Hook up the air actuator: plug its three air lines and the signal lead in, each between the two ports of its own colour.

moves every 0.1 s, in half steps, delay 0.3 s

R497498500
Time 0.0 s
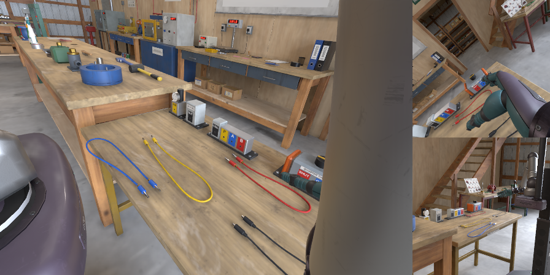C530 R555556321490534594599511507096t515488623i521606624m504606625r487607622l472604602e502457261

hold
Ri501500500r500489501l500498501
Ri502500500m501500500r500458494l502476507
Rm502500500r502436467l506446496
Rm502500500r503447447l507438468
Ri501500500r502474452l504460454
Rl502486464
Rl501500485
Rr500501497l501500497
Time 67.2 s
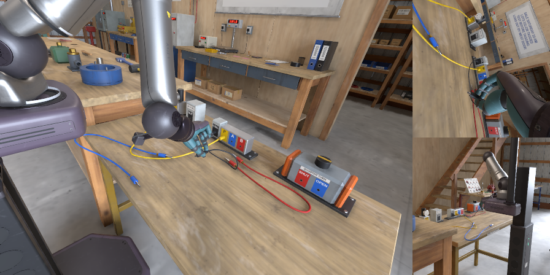C530 R503584381549586515508478597005t515536624i524557625m506556625r490542556l478542551e468464381

R469498576523550540500
R469498579518552538500
R467500581516554535500
R469502582513556533500e442474558
R467504583514560528500e439482569
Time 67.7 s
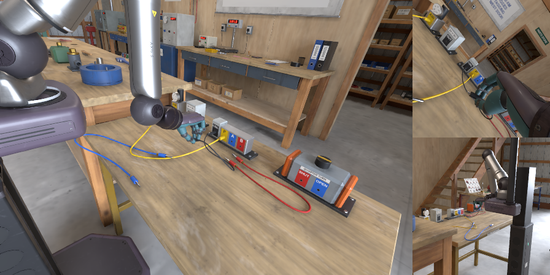C530 R496583399533592520551464578005t515536624i524557625m506556625r490542556l478542551e463460385

R466506588514562523500
R465508586516564518500
R466510588518564513500
R466514588521566510500
R467516586521566510500
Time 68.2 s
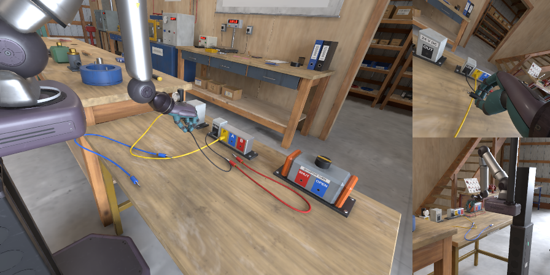C530 R488584419518596521587475542005t515536624i524557625m506556625r490542556l478542551e450455398

R470518586518566513500
R472518588513566518500
R475520588507564521500e482524535
R477522588500564525500e514534525
R483526585492562528500e538550524
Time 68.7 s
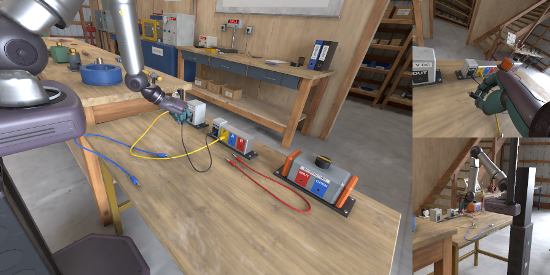C530 R481588440520594526598481490005t515536624i524557625m506556625r490542556l478542551e436458416

R486530585484562530500
R489532579483556528500
R493532572482550524500
R501532558486538517500
R508532548492522508500
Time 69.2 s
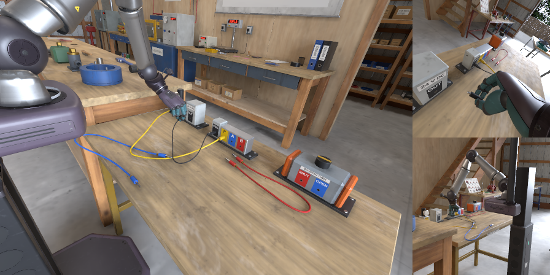C530 R476593461514598515583497444005t515536624i524557625m506556625r490542556l478542551e438467423

R511528534
R511520523
R508512511
hold
hold
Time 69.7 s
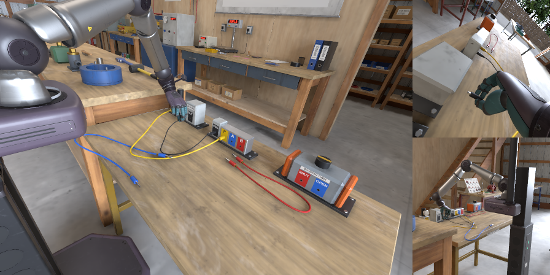C530 R476601474504600503566499425005t515536624i524557625m506556625r490542556l478542551e444486431

R500498497
hold
hold
hold
hold
R501498496
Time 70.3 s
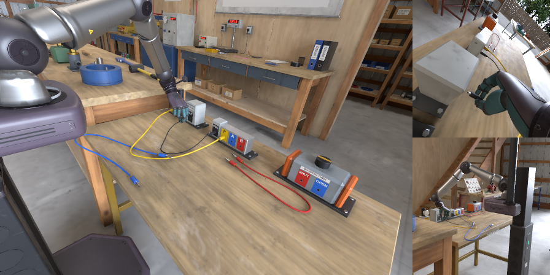C530 R477603476505600503566499425005t515536624i524557625m506556625r490542556l478542551e444488432

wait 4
R503498500
R506498503
R506498506501502501500
R506500506
R506498506
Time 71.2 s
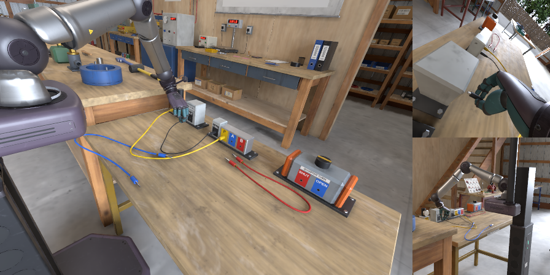C530 R478603476505600503566499425005t515536624i524557625m506556625r490542556l478542551e444488432

R508498506499502501500
R508498506
R507500504
R507498504
R508498506
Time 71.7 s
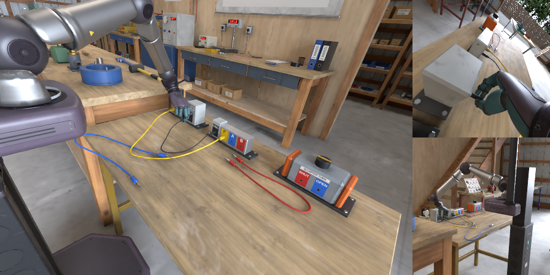C530 R480603478503600503565500424005t515536624i524557625m506556625r490542556l478542551e445490433

R510498507
R510498507
R507498507
R507496510
R508496511
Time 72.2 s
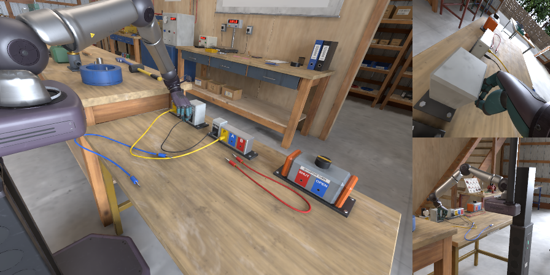C530 R481603480503600503565500424005t515536624i524557625m506556625r490542556l478542551e445492433

R511496514
R510496513
R508496514
R507496513
hold
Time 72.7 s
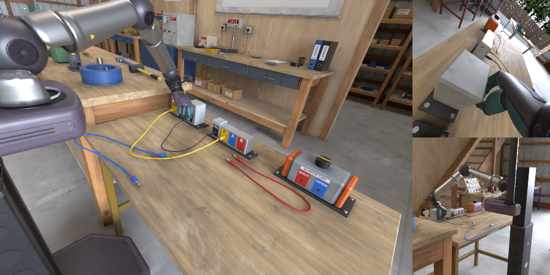C530 R483603481503600502564500423005t514536624i524557625m506556625r490542556l478542551e446494434

hold
hold
R503498503
R501500499
R500500494
R499502493
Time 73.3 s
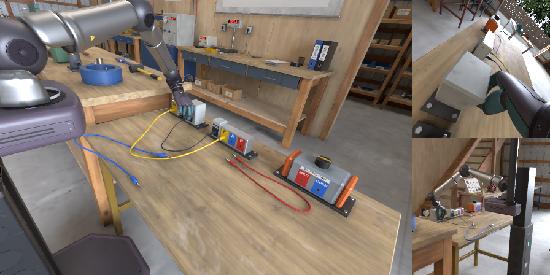C530 R483602482503600502564499423005t513537624i524558625m506556625r490542556l478542551e446495434

R499500493
R497500494
hold
hold
R500500497t501509497i499495498m500495498r500501500
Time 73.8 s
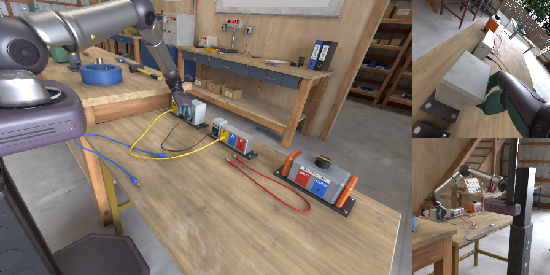C530 R483603481504600503565500424005t514536624i524557625m506556625r490542556l478542551e446494434

Rt499500500i499500500m500499500r500500499
R501498499t500498500i500502500m500502500r500499500
R501496499t500496500i500504500m500504500r500499500
R500486494t500494500i500507500m500509500r500499502l500499501
R499470487501500499500t501493500i500507500r500499503l500498504
R499450470507496496500t501496500i500504500r500499507l500499503
R499438453516490487500l501499505e487402462
R503438438530482473500l501499504e466380455
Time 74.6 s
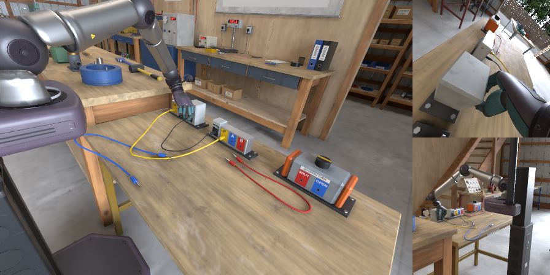C530 R483601481504600503565500424019t514530624i524564625m507564625r490541558l478541552e446492433

R506446429541476459500r500500502l501499504
R507458425544474451500r500500502
R509468424541472448500r500500502l500500502
R514474421535472445500
R524476417530470439500e448512535
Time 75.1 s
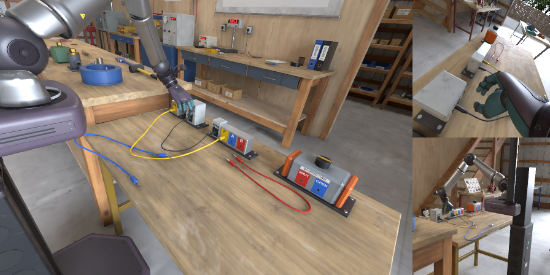C530 R485589471521595524574501432022t515528624i524566625m507566625r490540564l479539558e441472425

R537476410514466438500e480540540
R548476404499464439500e506560542
R565478398477462449500e523558531
R576482395458460460500
R588490398445462479500
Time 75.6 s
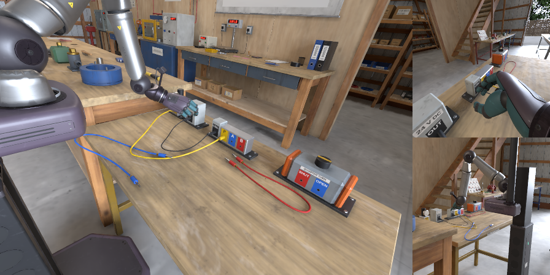C530 R491582452550571550583476450022t515528624i524566625m507566625r490540566l478539560e426467429

R593496404438462494500
R598504411436462510500
R600510417438460520500
R599518424445458530500
R598524431452460537500
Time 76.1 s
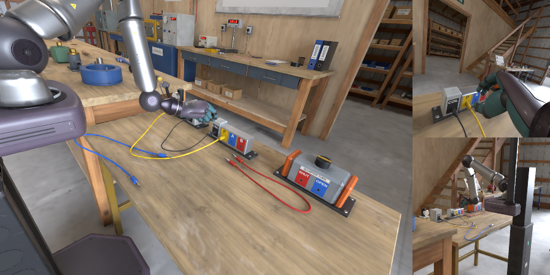C530 R510580430550577540586449492022t515528624i524566625m507566625r490540566l478539560e435475431

R586526442462464538500
R572526456472470534500
R559528466479476530500
R554530472483478528500
R555538473486480523500
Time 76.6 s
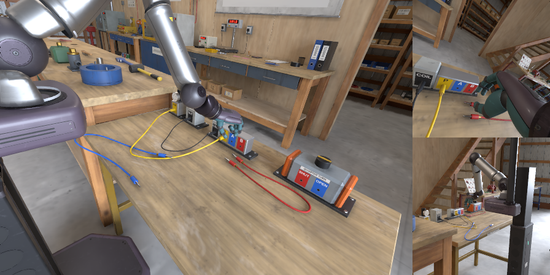C530 R531586414518597517591477535022t515528624i524566625m507566625r490540566l478539560e453469413

R558548476490484518500
R545550483494490511500
R527540493
R508522500
R500508500
